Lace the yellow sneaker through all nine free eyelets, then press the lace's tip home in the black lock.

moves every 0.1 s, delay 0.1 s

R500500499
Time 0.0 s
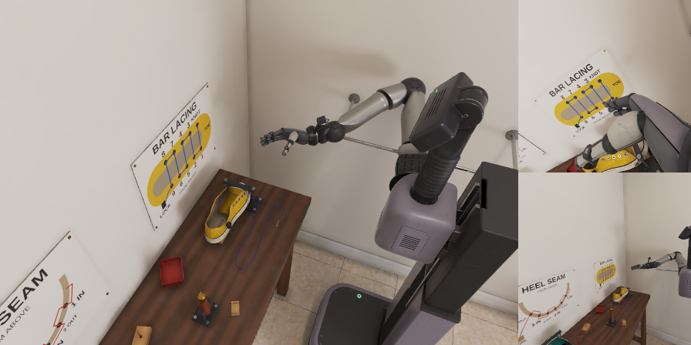C546 R513695464426513434434510575081t513490603i518589604m503590605r489590602e627673505

Rm500499500
Ri498500500m500484499r500491501
Ri496500500m500463488r500464495
Ri496500500m501452468r502446473
Ri497500500m502463463r502455456
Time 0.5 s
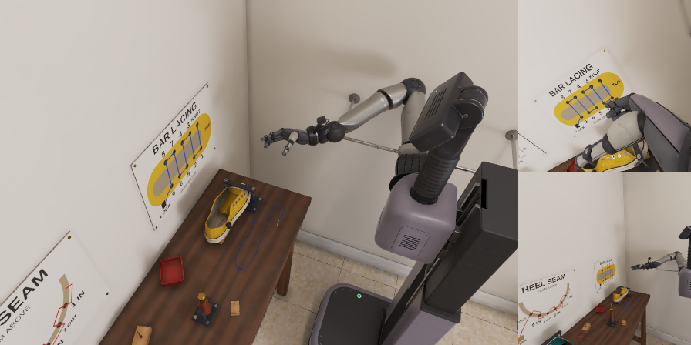C546 R513695464426513434434510575069t513490603i514589604m504554594r489556597e627673505

Rm502482472r502478459
Rr501496477
Rm500498494
Rm500500496r500500497
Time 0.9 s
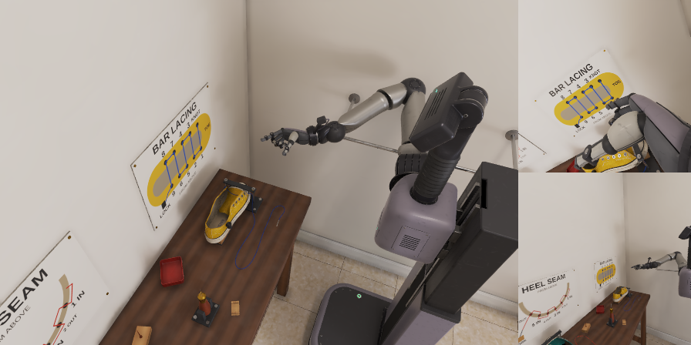C546 R513695464426513434434510575060t513489603i513589604m505536566r492534557e627673505

R499496499m500500496
R499489499e500490500
R500481499e500482500
R500476498e500476501
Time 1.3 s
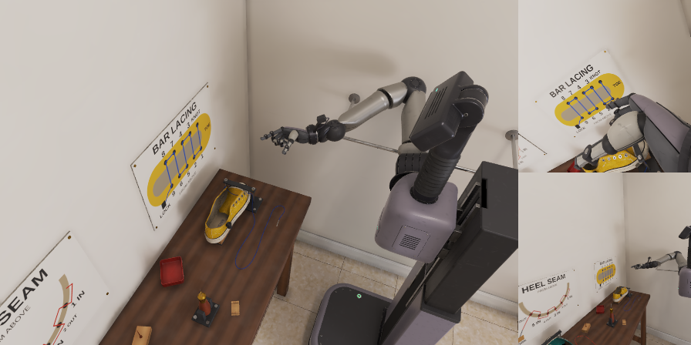C546 R513692464426513434434510575060t513489603i513589604m505536562r491534555e627670505

R500477498e500477501
R500483499e500483500
Re501492500
hold
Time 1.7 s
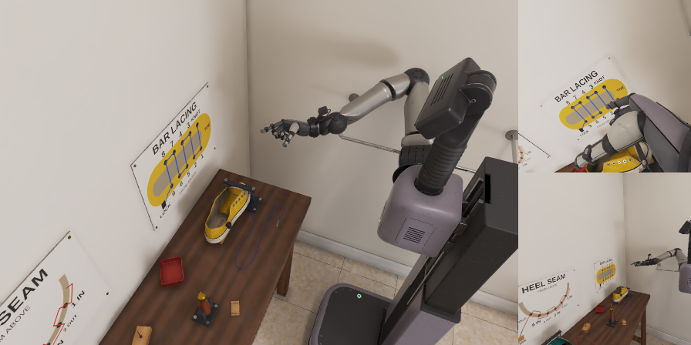C546 R513686464426513434434510575060t513489603i513589604m505536562r491534555e627663505

hold
hold
B501505496
B504515489
B507527480
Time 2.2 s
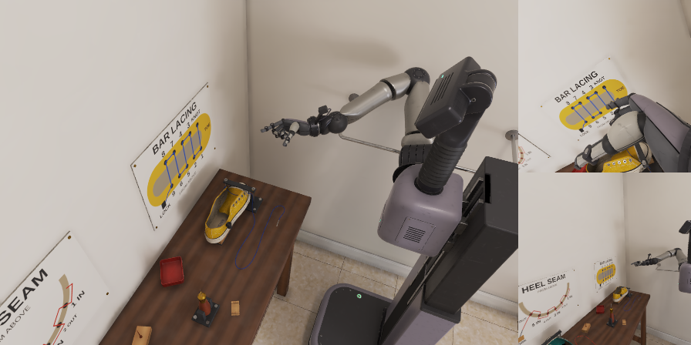C546 R513686464426512434435510575060t513489603i513589604m505536562r491534555e626663502

B510538473
B512547466
B515553460
B517558456
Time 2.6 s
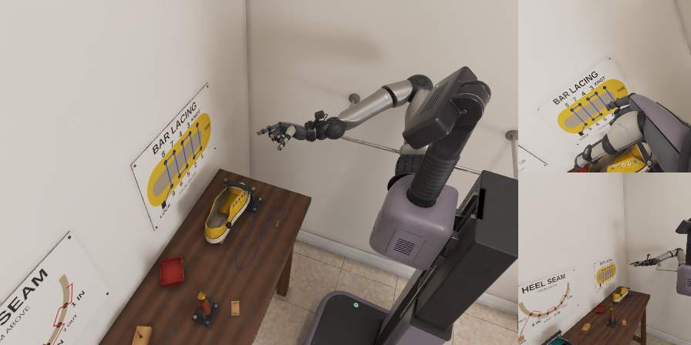C546 R508686458420513441442510581060t513489603i513589604m505536562r491534555e624663485

B517561454
B517562454
B517561455
B516557458
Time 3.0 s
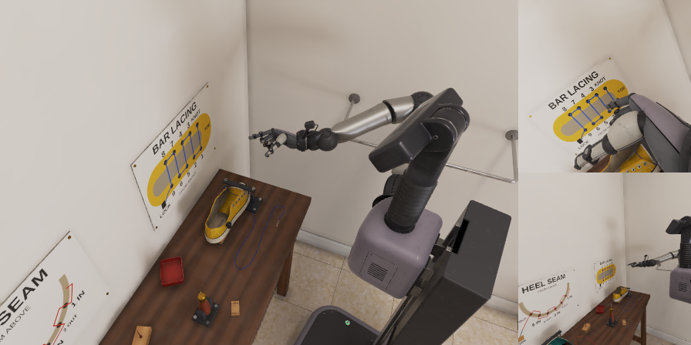C546 R500686452413513453454510588060t513489603i513589604m505536562r491534555e619663462

B514551462
B512544467
B510535474
B506524482
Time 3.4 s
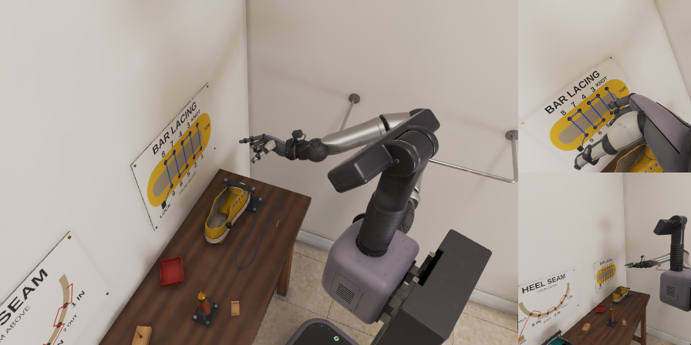C546 R492686448408513463464510593060t513489603i513589604m505536562r491534555e612663446

B503512490
hold
hold
hold
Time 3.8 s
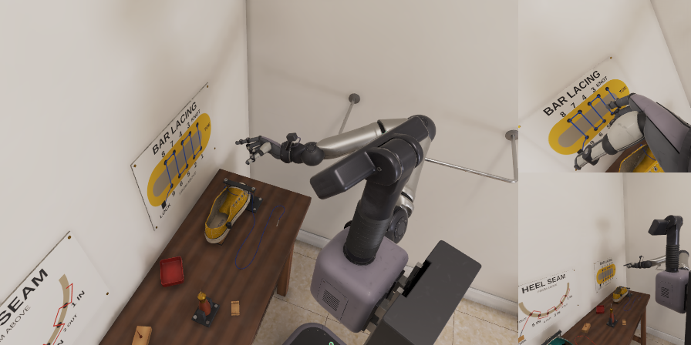C546 R491686447407513465466510594060t513489603i513589604m505536562r491534555e611663444

hold
hold
hold
hold
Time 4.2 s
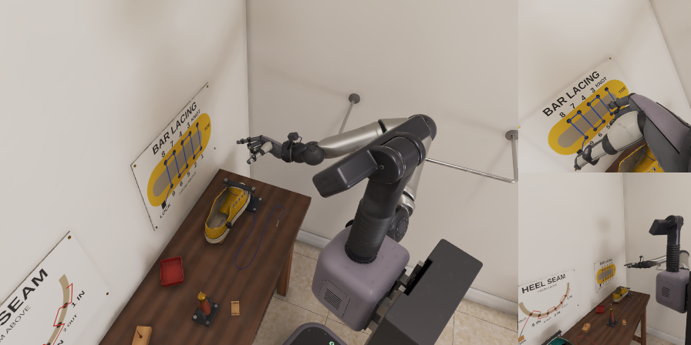C546 R491686447407513465466510594060t513489603i513589604m505536562r491534555e611663444

hold
R502499504497503502500t500508501i499493501
R507500510492507504500t500511498i499489497
R514503522486514506500t500512495i500487493e513522501
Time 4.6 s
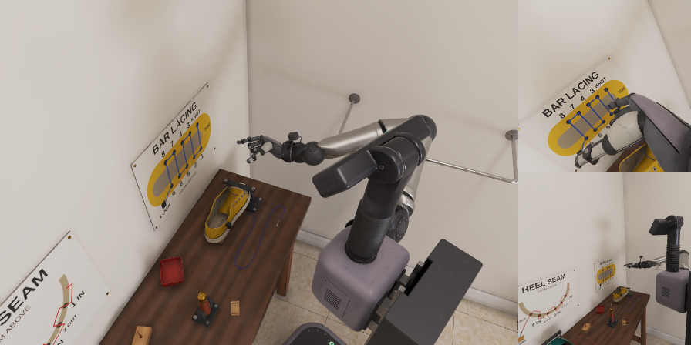C546 R492686450405508469471515594047t513498604i512579604m505536562r491534555e612665444

R521509531481520505500t500512488i500487486e517534502
R524520534480521500500t500511488i501490489e517537501
R524532530481519493500t501511491i501490493e515536500
R521545518486513482500t501511496i501490499e509523499
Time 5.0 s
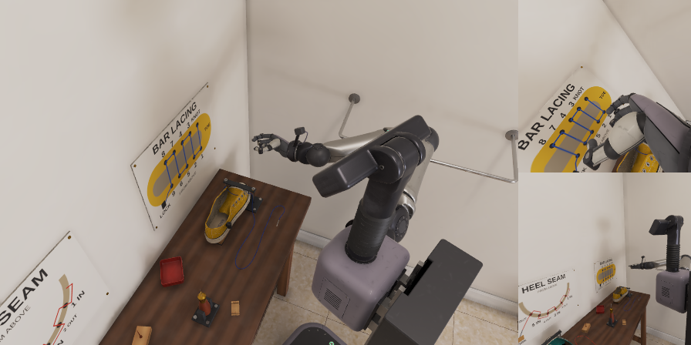C546 R499691461401503489491534594028t513510592i513567591m505536562r491534555e618676444

R517555504492505472500t501509499i501495500e503509500
R515561490499494464500t500504499i500495500e498501501
R514563481505485460500t500501500i500498500e494491502
R515560478511478461500e492489503
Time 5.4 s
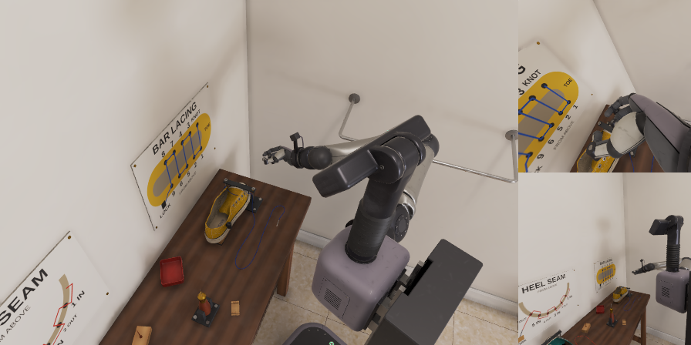C546 R506713460409540487504539592017t514518590i514560591m505536562r491534555e618678445

R516555478515473463500t500501500
R518552480518469466500t500500499i500498500
R519550481519466469500t500505498i501494498m500500499r500500499
R517546483520464473500t500502499i500498499m500501500r501500500
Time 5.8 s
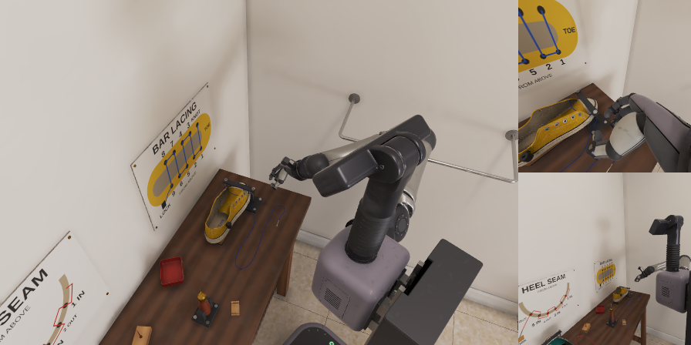C546 R513733452441576473483522596015t514519590i514557591m505536562r491534555e614673446

R515541485520462477500t500501500i500502500r500500501
R511535488521461480500t500499501m500500501r500500501
R508530491522460483500
R504527495522460485500
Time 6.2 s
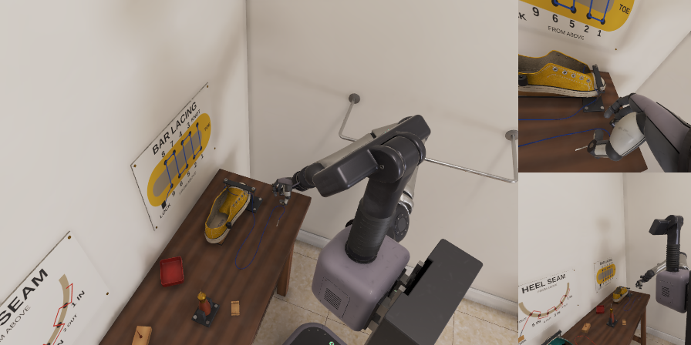C546 R519747448476594476445508583015t514520590i514559591m505537562r492534556e606666448

R501524497521461487500
R499519500519466490500
R498514500516472493500
R498509501512480495500
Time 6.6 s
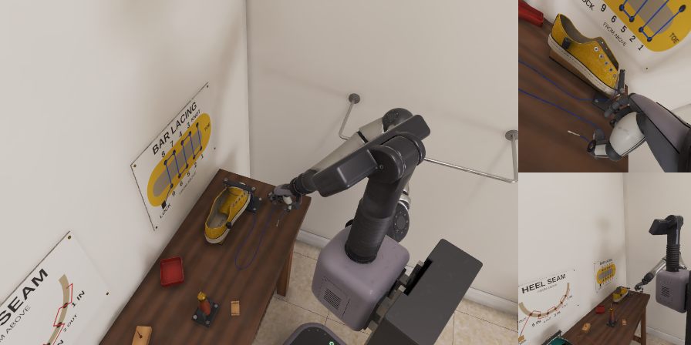C546 R519755449497600493415501553015t514520590i514559591m505536563r492534556e596661449

R498506500508487497500
R499502500504493498500
hold
hold
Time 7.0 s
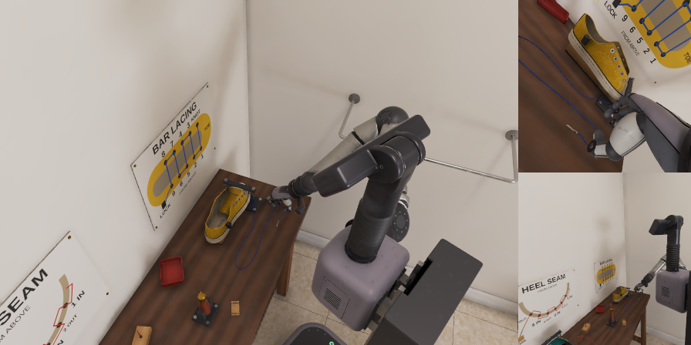C546 R519756449500600500410500543015t514520590i514559591m505536563r492534556e593660449

R499500499
hold
hold
hold
hold
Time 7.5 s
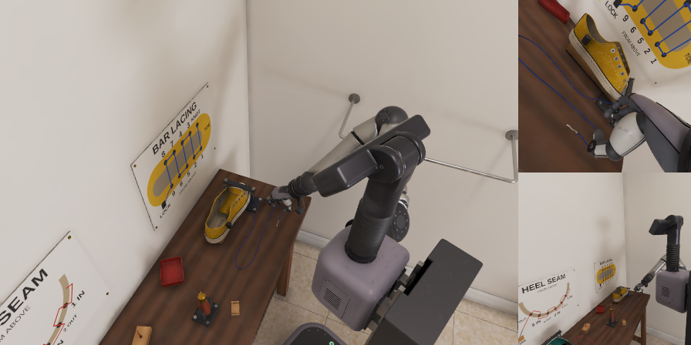C546 R519756449500600500410500543015t514520590i514559591m505536563r492534556e593660449

R500499499
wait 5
R499499499
hold
hold
R500508498500499500500t500505500i500495500
R500518497
R499531496500498500500t501504500
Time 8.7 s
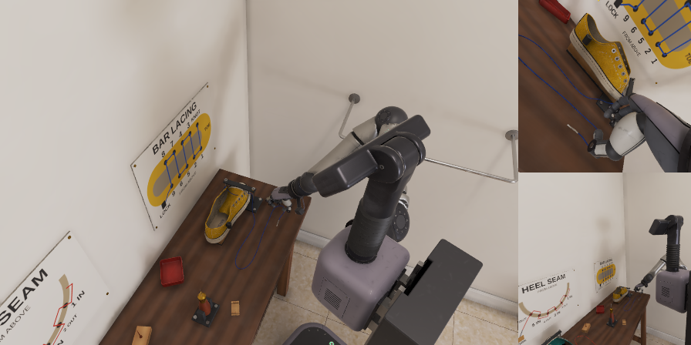C546 R519759449500600500409500542011t514523590i514556591m505536563r492534556e593663450

R499538496500497500500t501502500i501496500
R499535496i500497500
R499525497t500501500
R500513498t500499500e501517503
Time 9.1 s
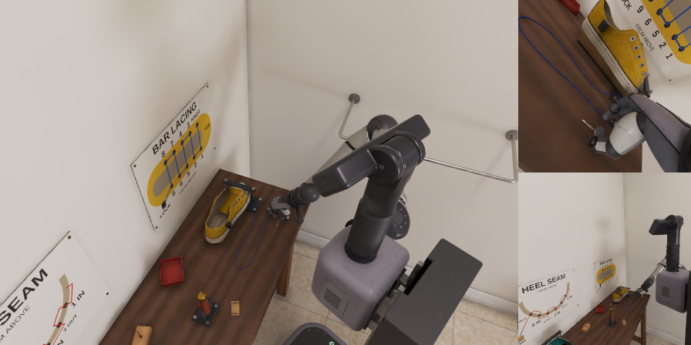C546 R519771448500600500408500540007t515525590i515553591m505536562r492534556e590673454

Rt500504498i501495498m500500499r500500499e504509501
R500501499t500502500i500499500m500501500
Rt500504499i501496499m500500499
Rt500500501i500502501m500500501
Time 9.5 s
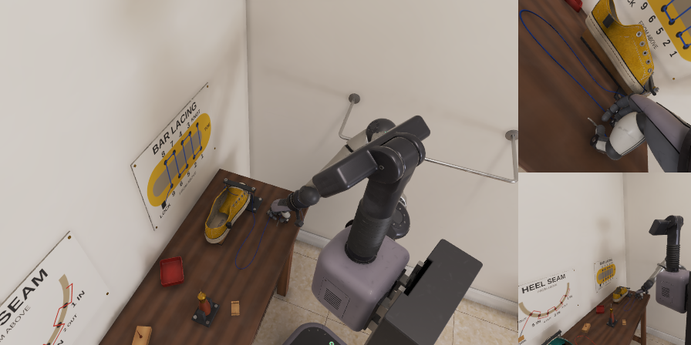C546 R519772447500600500408500540003t515528590i515550591m505537562r492534555e591675455

Rr500500501
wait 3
R500500500
R500501500500502500500
R501502500501504500500
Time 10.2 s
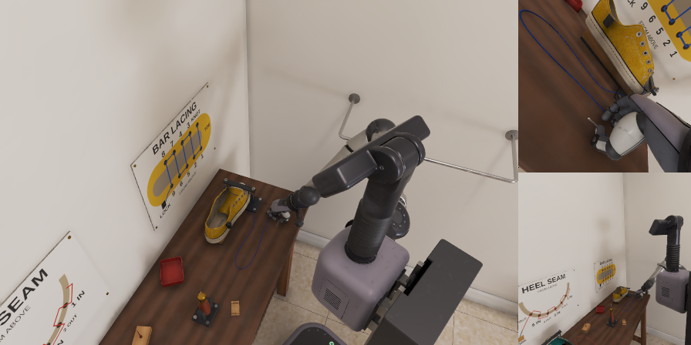C546 R519772448500600500408500540004t515527590i515552591m505536563r492534556e591675455

R501503500501504500500
R501503500
R500503500500501500500
R499503500
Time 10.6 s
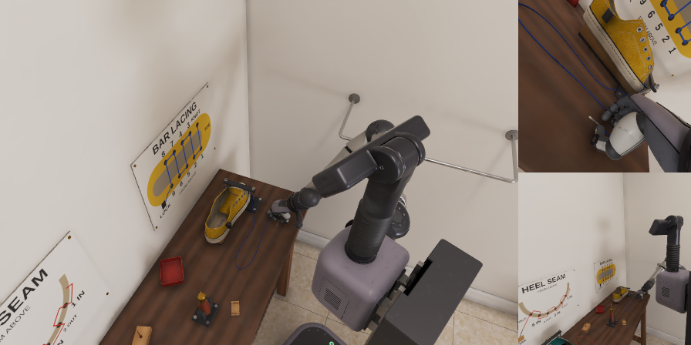C546 R519774448500600500410500544004t515527590i515552591m505536563r492534556e591677455

R499504499
R499504499
R500504499
R500504499
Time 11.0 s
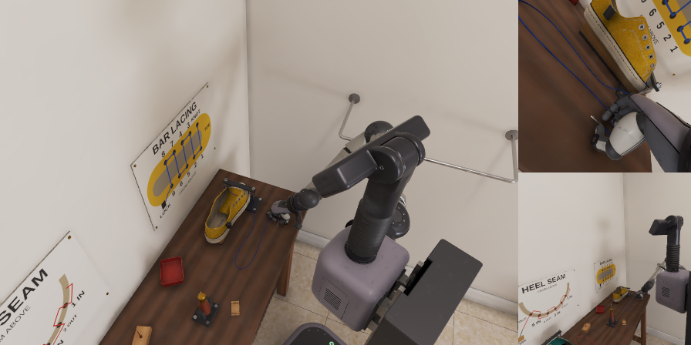C546 R519775448500600501410500544004t515527590i515551591m505536563r492534556e591678455

R500499499i499501501
hold
hold
hold
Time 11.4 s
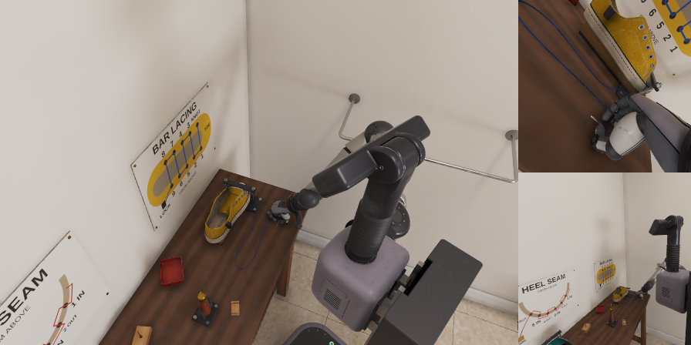C546 R519775448500600500410500544005t515527590i515552591m505536563r492534556e591678455

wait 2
Rt500505500i500495500
R500500500
R500501499i501495500
Rt500503500i501495500
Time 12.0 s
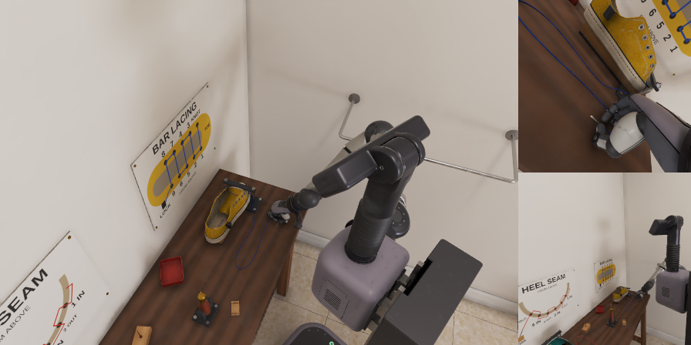C546 R519775448500600500410500544000t515531590i515548591m505536563r492534556e591678455

Rt500502500i501496500
Rt500503500i500496500
Rt500503500
Rt500502498i500497498m500500499r500500499
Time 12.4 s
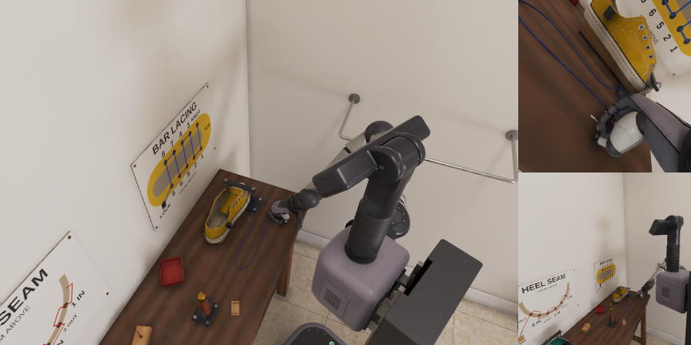C546 R519775448500600500410500544000t514533591i516544592m505536563r492534556e591678455

Rt501508495i502492495m500500497r500500498
Rt502513491i503488491r500500497
Rm500500497
Ri503487492m500500497r500500498
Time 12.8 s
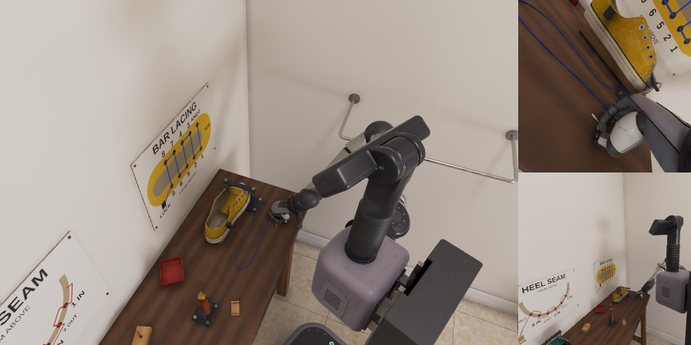C546 R519775448500600500410500544000t515533590i516544591m506536560r492534553e591678455

Rr500500498
Rm500500497r500500498
Ri503487491r500500498
hold
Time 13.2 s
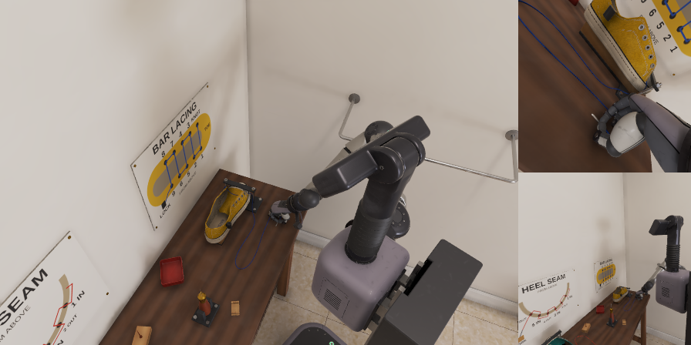C546 R519775448500600500410500544000t515533590i516544591m506537557r492534551e591678455

Rm500500498r500500498
hold
hold
Rm500501498r500501498
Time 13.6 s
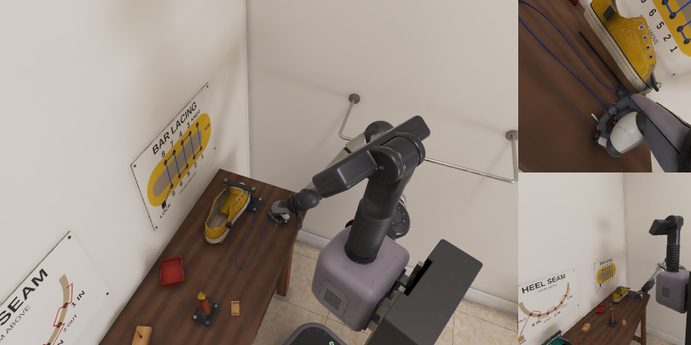C546 R519775448500600500410500544000t515533590i516544591m506537555r492534549e591678455

hold
hold
hold
Rr500501499
hold
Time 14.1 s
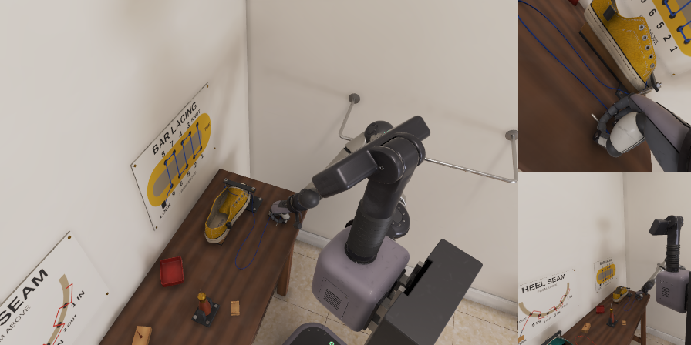C546 R519775448500600500410500544000t515533590i516544591m506538553r492535548e591678455

hold
R500494500
R500485500
R500469500
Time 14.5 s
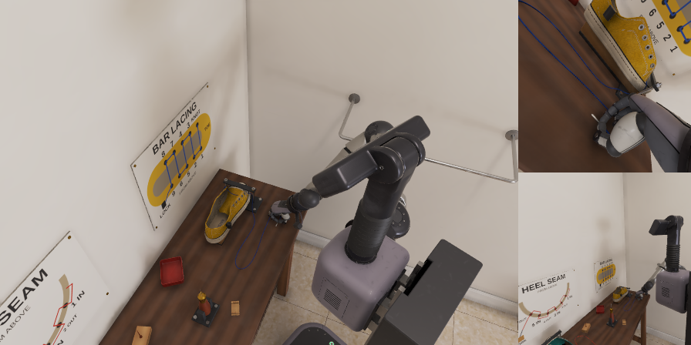C546 R519774448500600500410500544000t515533590i516543591m506538553r492536547e591676455

R500456499
R499446499e512454483
R500442499
R500440499
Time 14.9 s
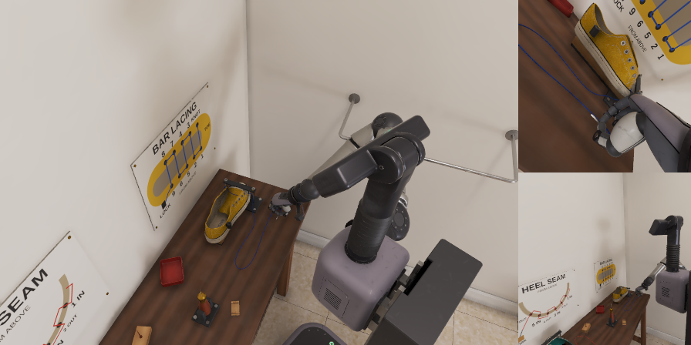C546 R519759448500600500410500544000t515533590i516543591m506538553r492536547e595662449

R500442499
R499448499
R499456500500501500500
R500468500
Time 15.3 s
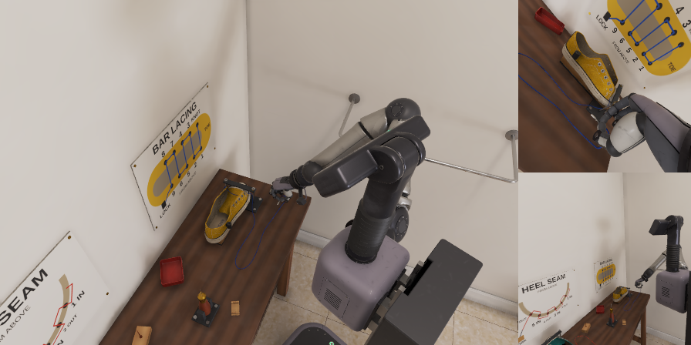C546 R519739448500600500410500544000t515533590i516543591m506538553r492536547e594642436

R500479500
hold
R499496499
hold
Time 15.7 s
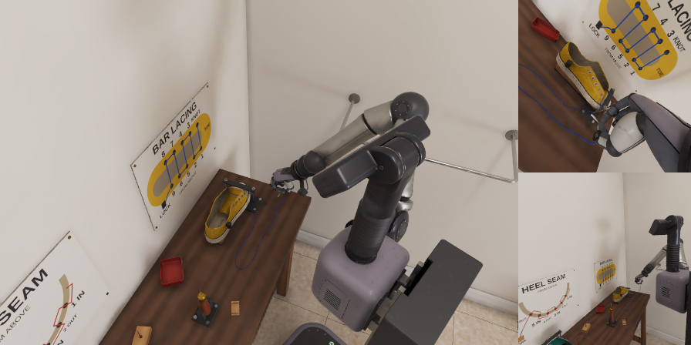C546 R520733448500600500410500544000t515533590i516543591m506538553r492536547e592635430

R499499499
hold
B501500500
B509503499
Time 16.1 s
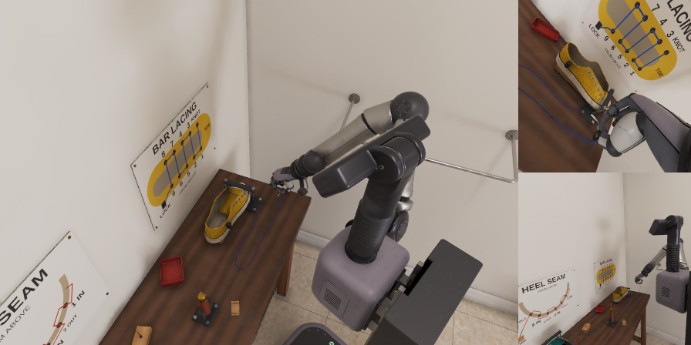C546 R520732448500600500410500544000t515533590i516543591m506538553r492536547e592635430

B523508498
B535513497
B539514497
B533512498
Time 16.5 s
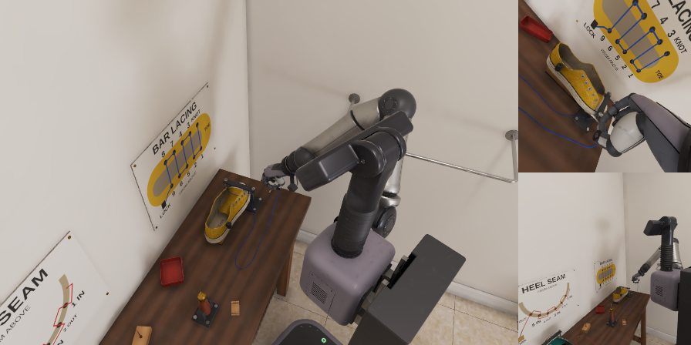C546 R507733454500600500411500545000t515533590i516543591m506538553r492536547e580635435

B519507499
hold
hold
hold
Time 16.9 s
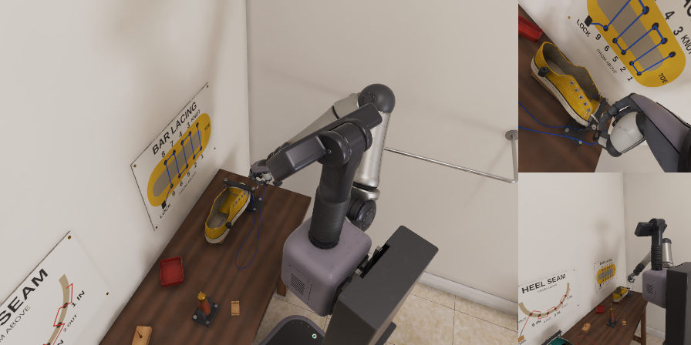C546 R504732456500600500411500545000t515533590i516543591m506538553r492536547e576635437

hold
hold
hold
hold
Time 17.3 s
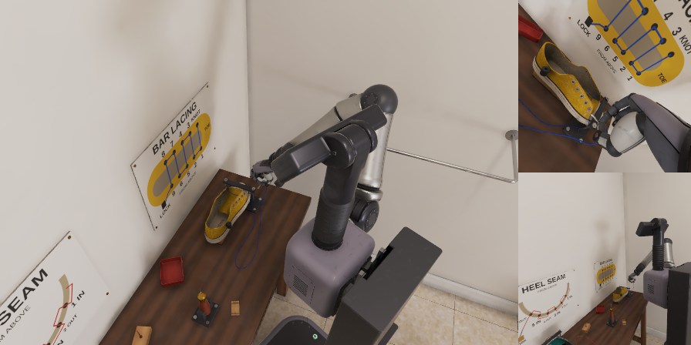C546 R503732456500600500411500545000t515533590i516543591m506538553r492536547e576635437

hold
hold
hold
hold
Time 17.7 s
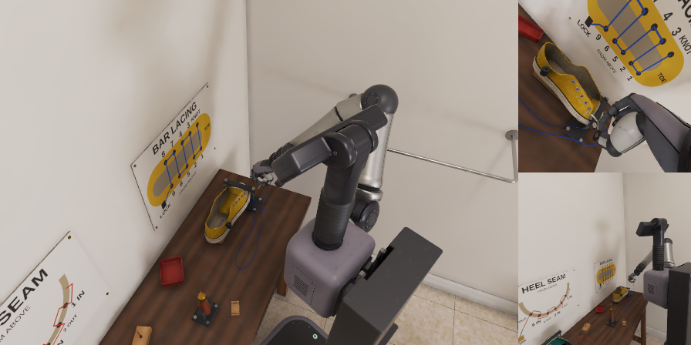C546 R503732456500600500411500545000t515533590i516543591m506538553r492536547e576635437

R497501500499496501500
R494502501498490503500t501513493i503487490r500501500
R490504504497481506500
R487505506495474509500
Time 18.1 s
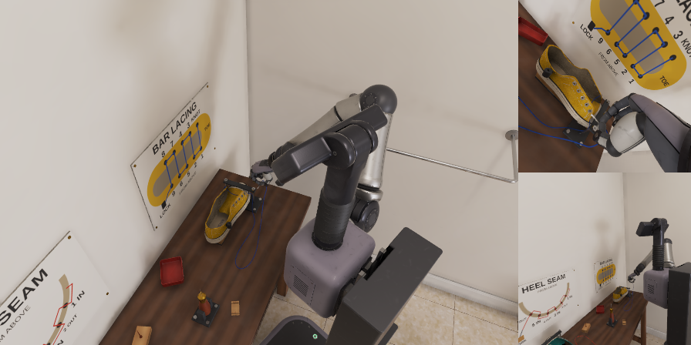C546 R502733457497600498406498535000t515533590i516544591m506538553r492536547e575636439

R486506508494469512500
R486506509493466513500
R486507509494465513500
R485507509495465513500e479527526
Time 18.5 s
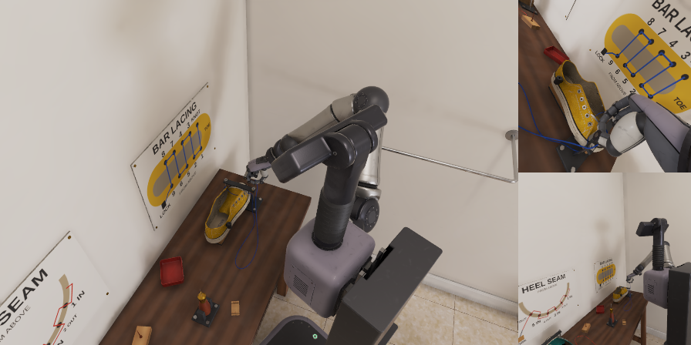C546 R496735460485598487401485497000t515533590i516544592m506538553r492536547e572643447

R483507508496464511500e472528524
R482506507497464510500e466529522
R481506504498463508500
R481506501498463506500
